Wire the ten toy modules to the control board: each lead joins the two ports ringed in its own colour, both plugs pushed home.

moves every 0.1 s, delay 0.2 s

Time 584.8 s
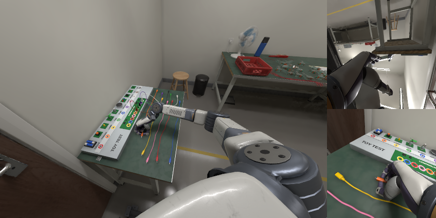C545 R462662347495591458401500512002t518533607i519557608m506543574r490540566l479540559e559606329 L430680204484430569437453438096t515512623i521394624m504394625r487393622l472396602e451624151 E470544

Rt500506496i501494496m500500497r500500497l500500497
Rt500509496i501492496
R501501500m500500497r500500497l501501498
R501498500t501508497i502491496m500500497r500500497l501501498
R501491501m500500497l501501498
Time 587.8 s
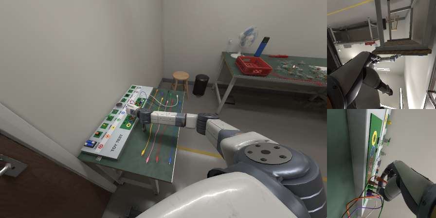C545 R444644392495544590400495497001t518534606i519556608m506545563r490543556l478542551e549609328 L430680204484430569437453438096t515512623i521394624m504394625r487393622l472396602e451624151 E470544

R499507501t501508496i502491495r500500499
R500507500m500500499
R500507500
R501506500
R501505500
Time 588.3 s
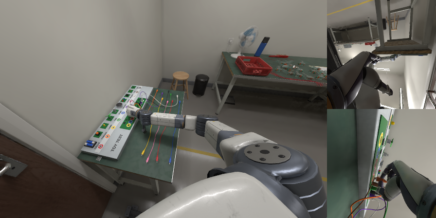C545 R444647392495544590400495497001t518535606i519555608m506545563r490543556l478542551e548611327 L430680204484430569437453438096t515512623i521394624m504394625r487393622l472396602e451624151 E470544

R501506500t501509496i501490494
R500508500500500500500t502511495i502488493
Rt502513494i503487492
Rt502515493i503485491
Rt503516491i504484489
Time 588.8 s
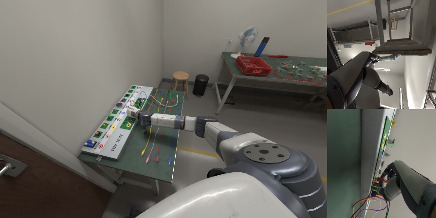C545 R444649393495543590400495497001t517535606i519556608m506545562r490543556l478542551e548612327 L430680204484430569437453438096t515512623i521394624m504394625r487393622l472396602e451624152 E470544

Rt504518490i504482487
hold
R501505500t504522487i505479484
R501507500t504523486i505478483
R502508500t504523485i505477482
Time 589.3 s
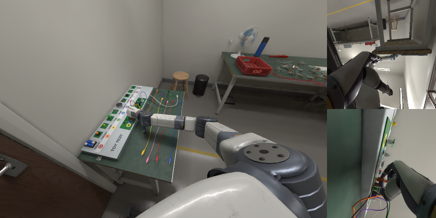C545 R444649393495544590400495497000t517535606i519556608m506545562r490543556l478542551e548612327 L430680204484430569437453438096t515512623i521394624m504394625r487393622l472396602e451624152 E470544

R502510500
R502511500
R502513500
R503514500e500503497
R503515500e500503497
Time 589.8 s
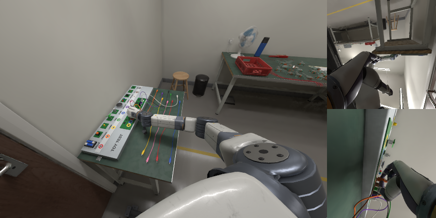C545 R444650393494543590400494496000t516536605i519556609m506545562r490543556l478542551e548613326 L430680204484430569437453438096t515512623i521394624m504394625r487393622l472396602e451625152 E470544

R503517500e500504497
R503518501
R503516501
hold
hold
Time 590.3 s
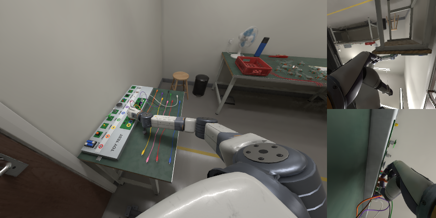C545 R444651393494543590400494496000t515536605i519556609m506545562r490543556l478542551e547613326 L430680204484430569437453438096t515512623i521394624m504394625r487393622l472396602e451625152 E470544

R502509501
R501504501
R500501501
R500498501
hold
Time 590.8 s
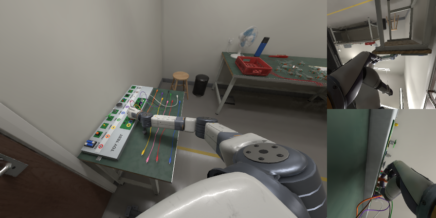C545 R444651392494544590400494496000t515536605i519556609m506545562r490543556l478542551e548613326 L430680204484430569437453438096t515512623i521394624m504394625r487393622l472396602e451624152 E470544

hold
Rt503519488i504480486r500501499l500500499
Rt502515491i503484489m500500499r500501498l500501498
Rt501511494i502488492
Rt501506498i501493497r499500500l500501500
Rt500501500i500499500m500500501r500499501l500499501
R500502501t500498500i499502500l500499501
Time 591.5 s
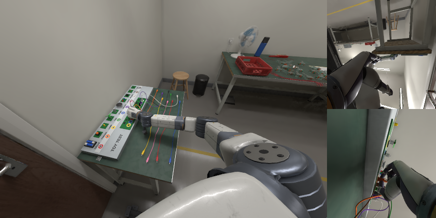C545 R444650392495544590400495497000t517536606i520556609m506545562r490544554l478543550e548612326 L430680204484430569437453438096t515512623i521394624m504394625r487393622l472396602e451624151 E470544

R500502501t500496501i499504499r500500501
Rt500492500i499509499m500499503r500499502l501500501
Ri498509499m500499506r500498506l501499503
R500498499t501498500i499504500m500500506r500499505l501498506
R500495497m500500506r500499503l500499504
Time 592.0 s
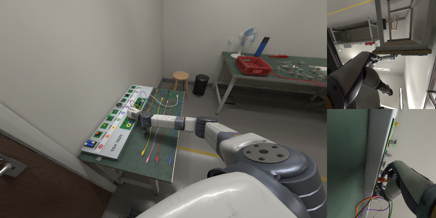C545 R444651392495544590400495497012t517528606i518565608m506544566r490541558l478541552e548612326 L430680203484430569437453438096t515512623i521394624m504394625r487393622l472396602e451624151 E470544

R502486491m500499505r500500502
R505475481498501501500t500501500m500499504r500500502l500500502
R511465469493502501500m500500502r500500502
R517463456485503501500m500500502r500500502
R523466447478505501500m500500501r500500502l501500501e526479509
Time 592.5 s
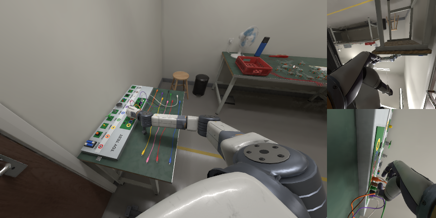C545 R446642385495547588400494498011t517529607i517565608m506543573r490541563l478540557e553609328 L430680203484430569437453438096t515512623i521394624m504394625r487393622l472396602e451624151 E470544

R526474442473506502500r500500502l501500501e524482506
R528483440470507502500
R530491439468508502500l500499501
R530497439468508502500
R530503439468508502500
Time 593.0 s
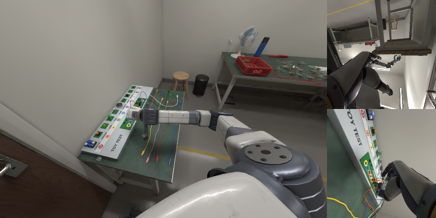C545 R459632357500579561401492510010t517529606i517565608m506543574r490541565l479540559e565603329 L430680204484430569437453438096t515512623i521394624m504394625r487393622l472396602e451625151 E470544

R529510441469507502500
R529517442469507502500e527502487
R526524448472507502500
R522529456477506501500
R517531466483504501500
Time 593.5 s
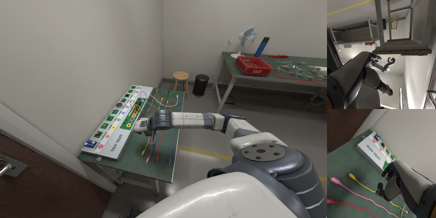C545 R472638327501599516403497525010t517529606i517565608m506543574r490541565l478539559e577604324 L430680204484430569437453438096t515512623i521394624m504394625r487393622l472396602e451624151 E470544

R511529479491502500500
R506522489
R502514496499500500500
hold
R500502501
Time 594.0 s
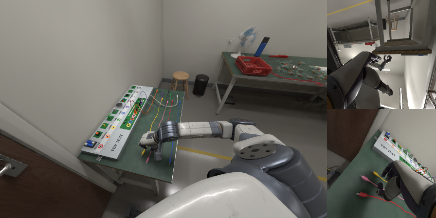C545 R477650316500600500404500529010t517529606i517565608m506543574r490541565l478539559e583607317 L430680204484430570437453438096t515512623i521394624m504394625r487393622l472396602e451624151 E470544

hold
hold
R500500500
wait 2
R499505497497500501500
R498509494492501502500
R496515486483501505500
R495518481476502507500
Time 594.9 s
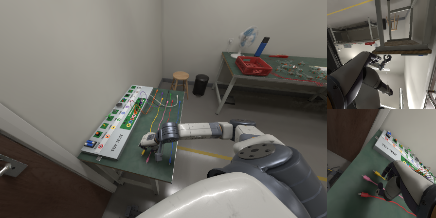C545 R477652315499600496404500529010t517529606i517565608m506543574r490541565l478539559e583607317 L430680204484430569437453438096t515512623i521394624m504394625r487393622l472396602e451624151 E470544

R495524483478502507500
R497525489485501505500
R498520494492500503500
R499511498497500501500
R500504500
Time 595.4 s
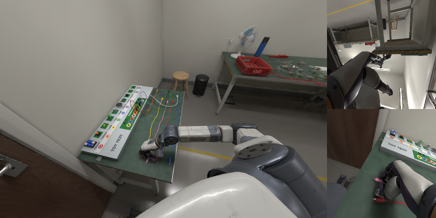C545 R474662307490594468405500531010t517529606i517565608m506543574r490541565l478539559e585609313 L430680204484430569437453438096t515512623i521394624m504394625r487393622l472396602e451624151 E470544

Ri500499500
hold
hold
Rt500501500i500498499
Rt500505500i501495500
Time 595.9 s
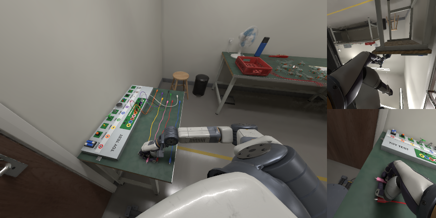C545 R474663307489594467405500531010t517529606i518565608m506543574r490541565l478539559e585610313 L430680204484430569437453438096t515512623i521394624m504394625r487393622l472396602e451624151 E470544

hold
Ri501495500
Ri500495500
Ri500495500
Rt499497500i500495500
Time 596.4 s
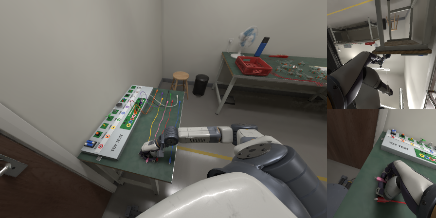C545 R474663307489594467405500531003t518533606i519558608m506543574r490541565l478539559e585610313 L430680204484430569437453438096t515512623i521394624m504394625r487393622l472396602e451625151 E470544

Rt500501499i500498499
Rt501505498i501496497m500500498r500500498l500500498
Rt501510496i501494496m500500497r500500497l501500497
Ri501493496m500500497r500500497
R500499500t500509496i501492496m500500497r500500497l501501497
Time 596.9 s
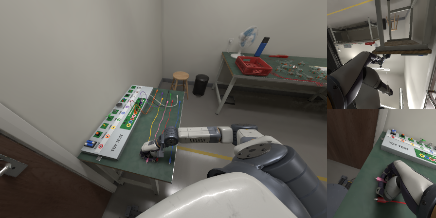C545 R474663307489594468405499531000t518534605i519556607m506543572r490541564l479539557e585610313 L430680204484430569437453438096t515512623i521394624m504394625r487393622l472396602e451624151 E470544

R500496501m500500497r500500497
R497482505501500499500m500500497r500500497l500501498
R494465513504499499500t500505498i501494497m500500497r500500497l500500498
R489453525511498499500t500504498m500500497l500500498
R483449538520496498500t500503499i501496498m500500497r500501498l500501498
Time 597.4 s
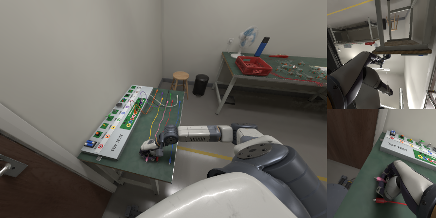C545 R473657309490595469405500531000t518535606i519556608m506543567r490541559l479540554e584608315 L430680204484430569437453438096t515512623i521394624m504394625r487393622l472396602e451624151 E470544

R478453548528495497500t500504499i501495498
R475460554533494497500t501503499i501496498m500501498
R474470558536494496500r499501499e467489523
R472477561538494496500t501504498i501495498m500501499l500501499e467491519
R472484561538494496500t500504498r500501499e470494514
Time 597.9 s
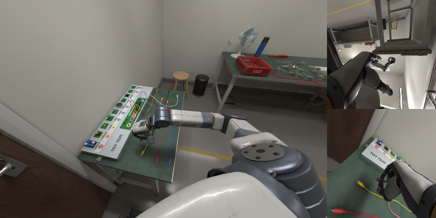C545 R464636334495599513402493521001t518534606i519556608m506544563r490542557l479541552e571603327 L430680204484430569437453438096t515512623i521394624m504394625r487393622l472396602e451624151 E470544

R471491563539494496500t500505497i501495497r500501499e473499509
R471498564540493496500t500506497i501494496e475503505
R471506564540493497500t501507497i501493496e476507501
R473515561538493497500t501508496i501492495
R476524554533494497500t501509496i501491495
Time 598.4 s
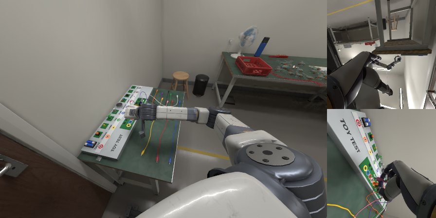C545 R450631367498572570400492505001t518535606i519556608m506545563r490543556l478542551e558602332 L430680204484430569437453438096t515512623i521394624m504394625r487393622l472396602e451625151 E470544

R482531539523496498500
R489532523513497499500
R496527510
R499517503
R500508500t500505498i501494497
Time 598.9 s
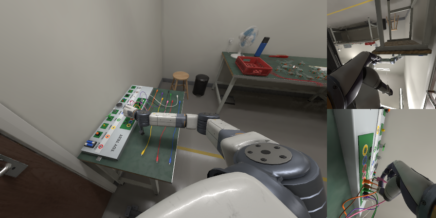C545 R443642385495544590400495497000t518535606i519556608m506545563r490543556l478542551e549610328 L430680204484430570437453438096t515512623i521394624m504394625r487393622l472396602e451625151 E470544

R500503500t500503499i501496498
hold
hold
hold
R500506501t501505497i501495497m500500501r500500501l500499501
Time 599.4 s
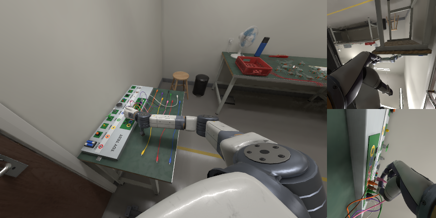C545 R442644386494544590400495496001t518534606i519556608m506545563r490543556l478542551e549611327 L430680204484430569437453438096t515512623i521394624m504394625r487393622l472396602e451625151 E470544

R500511501t501507496i501493496
R500512501t501508496i501492495
R500509500t501509496i502491495m500500499r500500499l501501500
R500506499
R500505498
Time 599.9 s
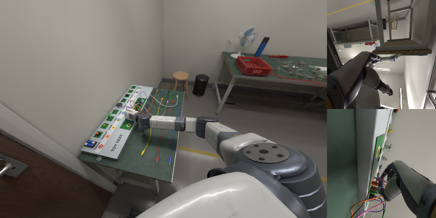C545 R442647386495544590400495496000t518535606i519556608m506545564r490543557l478541552e548612326 L430680204484430569437453438096t515512623i521394624m504394625r487393622l472396602e451625151 E470544

R500506498
R501507498t501510495i500489494l500500499
Rt502512494i501488493
Rt503514493i501486491
Rt504516492i502485490
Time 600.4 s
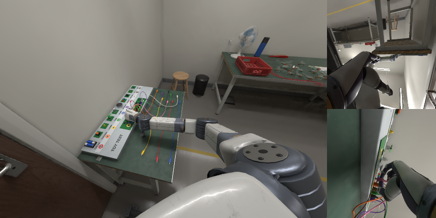C545 R442649386494544590400494496000t517535606i521556608m506545563r490543556l478542551e548613325 L430680204484430569437453438096t515512623i521394624m504394625r487393622l472396602e451625152 E470544

Rt504517491i504483489
Rt504518490i504483488
R500504500t504522486i505479484
R501506500t504523485
R501507500t505524485i506478483m500501500
R502509499
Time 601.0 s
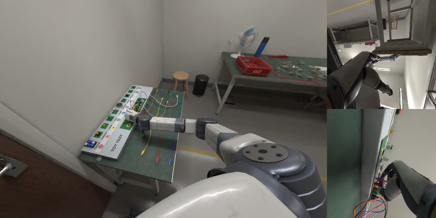C545 R442649386494544590400495496000t517535606i519556608m507544563r490543556l478542551e548613325 L430680204484430569437453438096t515512623i521394624m504394625r487393622l472396602e451625152 E470544

R502510499
R502512500
R502513500
R502515500
R502516500e500504498
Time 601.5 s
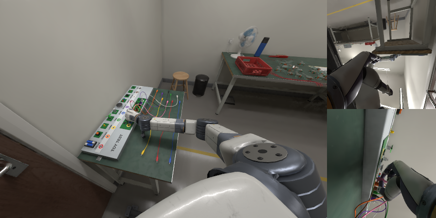C545 R443650386494543590400494496000t517536606i518556609m506545563r490543556l478542551e548614325 L430680204484430569437453438096t515512623i521394624m504394625r487393622l472396602e451625152 E470544

R503515500e499503498
R503515501e499503498
R502515501e499504496
Rt505522485e500504497
hold
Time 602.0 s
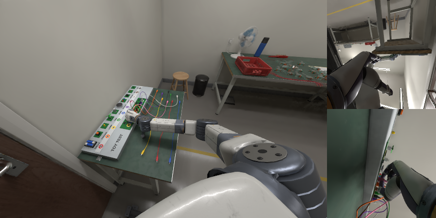C545 R443651386494543590400494496000t516536605i518556609m506545563r490543556l478542551e548615325 L430680204484430569437453438096t515512623i521394624m504394625r487393622l472396602e451625152 E470544

hold
R502509501
R501504501
R500500501
R500498501
R500498501
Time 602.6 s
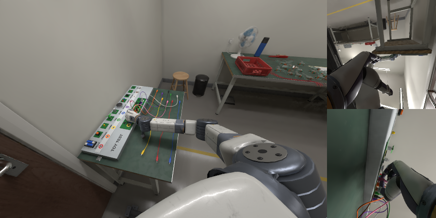C545 R443651385494544590400494496000t516536605i518556609m506545563r490543556l478542551e548614325 L430680204484430569437453438096t515512623i521394624m504394625r487393622l472396602e451625152 E470544

Rt504521486i505478484r500501500
Rt503517490i504482488m500500499r500501499
Rt502513493i503486491m500500498l500500499
Rt502514492i503485490m500500499
Rt501508496i502492495l500500501
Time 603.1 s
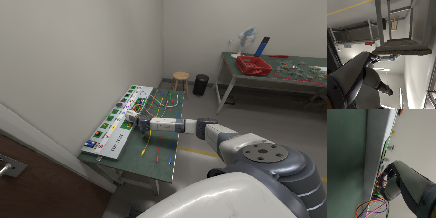C545 R443650385495544590400495496000t517536606i519556609m507545562r490543555l478542550e549613325 L430680204484430569437453438096t515512623i521394624m504394625r487393622l472396602e451624151 E470544

R500501501t499500500i500499500m500500501r500500501l500500501
Rt499498500i499502500
R500502501t500496500i499504500
Rt500492501i498509499m500499503r500499502l501499502
R500501500i499509499m500498507r500497504l500499503
R500498498t500498500i499504499m500498507r500499503l501498505
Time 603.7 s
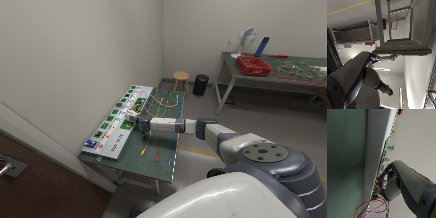C545 R443651385495544590400495497007t517531606i518561608m506545563r490543557l478542551e548614325 L430680204484430569437453438096t515512623i521394624m504394625r487393622l472396602e451624151 E470544

R500495497m500499507r500499507l500499502
R502487492t501502500m500500505l501498503
R506476483498501500500i500499500r500499505l501499503
R514466471493501500500m500501502l501499503
R524462460484501500500e529476513
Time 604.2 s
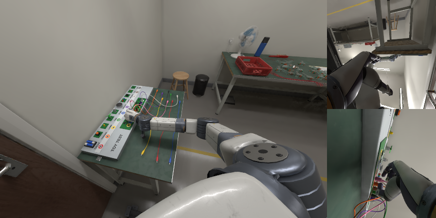C545 R444646382495545589400495497010t517529607i517565608m507543573r490541565l479539557e551612326 L430680203484430570437453438096t515512623i521394624m504394625r487393622l472396602e451624151 E470544

R532466453476501499500l500500502e534471513
R538473448470502499500e536471510
R540483447467502499500
R541491446466502499500
R541498447466502499500
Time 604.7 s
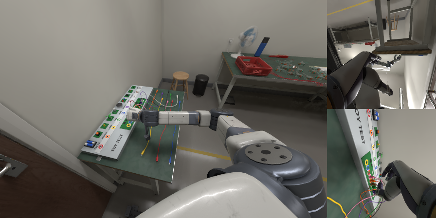C545 R457633362496571570400494500010t518529607i517565608m507544574r490540566l479539560e563603330 L430680203484430569437453438096t515512623i521394624m504394625r487393622l472396602e451625151 E470544

R541504447465502499500
R541510449466502499500
R540517450466502498500
R536524455470502499500
R530529462475502499500
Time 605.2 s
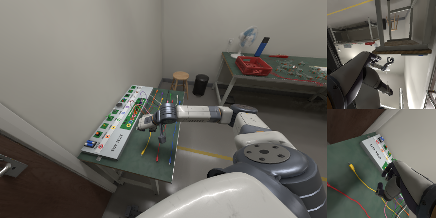C545 R478636331499598517400498506010t518529607i517565608m507544574r490540566l479539560e585593325 L430680204484430569437453438096t515512623i521394624m504394625r487393622l472396602e451625151 E470544

R522531472483501499500
R514528482490500500500
R507522491496500500500
R503513497
R500506499
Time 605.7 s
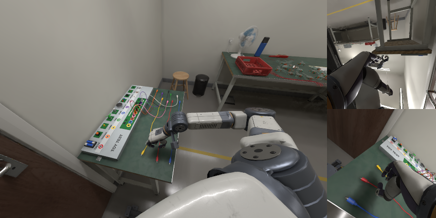C545 R488649318499600491400500508010t518529607i517565608m507544574r490540566l479539560e594592319 L430680204484430569437453438096t515512623i521394624m504394625r487393622l472396602e451625151 E470544

hold
hold
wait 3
R500504498496501500500
R500509494491501501500
R500515486482501501500
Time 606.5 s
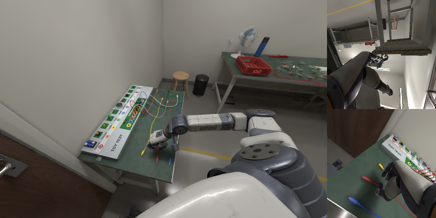C545 R488651317499600490400500508010t518529607i517565608m507544574r490540566l479539560e594593318 L430680204484430569437453438096t515512623i521394624m504394625r487393622l472396602e451625151 E470544

R499519481476502502500
R499524482477502502500e496509499
R500526488484502502500
R500520494492501501500
R500511498497500500500
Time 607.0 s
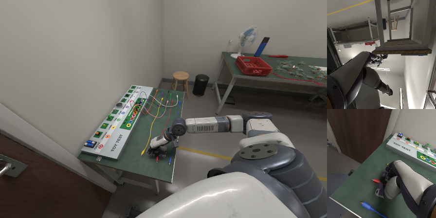C545 R487660309496592460401500511010t518529607i517565608m507544574r490540566l479539560e592596318 L430680204484430569437453438096t515512623i521394624m504394625r487393622l472396602e451624151 E470544

hold
hold
Rt499500500
hold
hold
Rt499505500i500495500
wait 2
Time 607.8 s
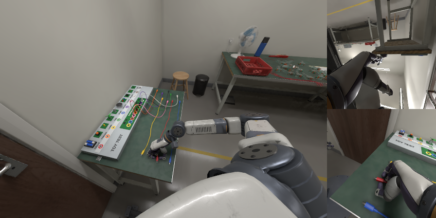C545 R487662308495590458401500511010t518529606i518565607m507544574r490540566l479539560e592598318 L430680204484430569437453438096t515512623i521394624m504394625r487393622l472396602e451624151 E470544

Ri501495500
hold
Rt500498500i501495500
Ri499500500
Rt500502499i500498499m500500499r500500499l500500499
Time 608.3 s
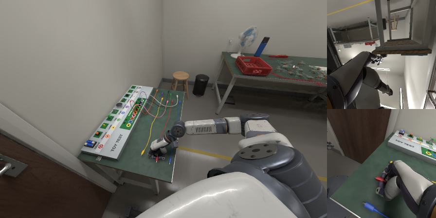C545 R487662308495590458401500511003t518533606i519558608m507544574r490540566l479539560e592598318 L430680204484430569437453438096t515512623i521394624m504394625r487393622l472396602e451624151 E470544

Rt500507497i501495497m500500497r500500497l500500497
Rt500509496i501493496l501500497
R501499500m500500497r500500497l501501497
R501496500t501508497i502492496m500500497r500500497l501501497
R498484504502500500500t500506498i501493497m500500497
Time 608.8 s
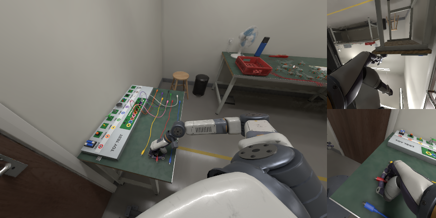C545 R487663308495590458401500511000t518535605i519556607m507544571r491540563l479539557e592598317 L430680204484430569437453438096t515512623i521394624m504394625r487393622l472396602e451624151 E470544

R492467511504499501500t500503499i501495498m500500497r500500497l500500498
R484453521511498501500t500502499i500497498m500500497l500500498
R476448532520496502500m500500497r499501497
R469452541529495504500m500500497l500501499
R465460547534494505500m500501498l500501499
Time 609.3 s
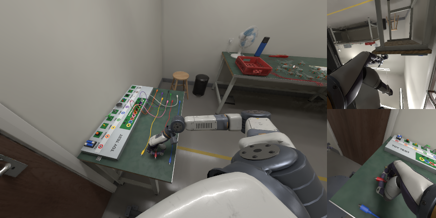C545 R484650314495594466400498509000t518535606i519556607m507544566r491540559l479540553e590593322 L430680204484430569437453438096t515512623i521394624m504394625r487393622l472396602e451624151 E470544

R463469550537493505500t500503499i501496498r500501499l500501499
R461476553539493505500t500504499i501495498l500501499
R460484555540493505500t500505498i501494497m500500499r500501499
R459490555541493506500t501506497i501493496r500501499e470509509
R459498556542492506500t501507497i502492496r500501499
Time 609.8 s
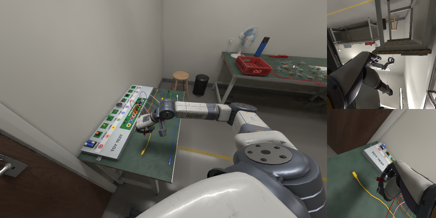C545 R466633340489597524401490494001t518535606i519556607m507545564r490542557l478541552e576594330 L430680204484430569437453438096t515512623i521394624m504394625r487393622l472396602e451624151 E470544

R459505557544492506500t501508496
R461515553540493506500
R465524547535494505500t501509496i501491495
R474530535526495503500
R484533522515497501500
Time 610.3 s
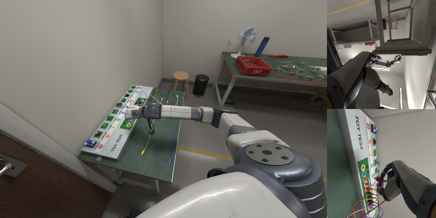C545 R446632369476560576403492476000t518535606i520556608m507545563r490542556l478542551e561604329 L430680204484430569437453438096t515512623i521394624m504394625r487393622l472396602e451624151 E470544

R493528510506498501500
R498518504
R500509501t501506497i499493496
Rt501504499i499495498
hold
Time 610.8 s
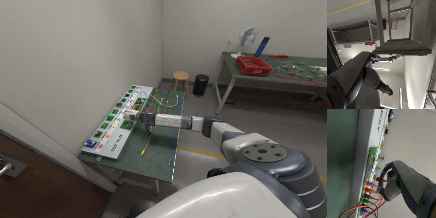C545 R440643378471544585405495471000t518535606i521556608m507545563r490542556l478542551e556612325 L430680204484430569437453438096t515512623i521394624m504394625r487393622l472396602e451624151 E470544

hold
hold
hold
R500506500501500500500t501507497i501493496m500500501r500500501
R499511500t501509496i501492495
R499512500r500501500
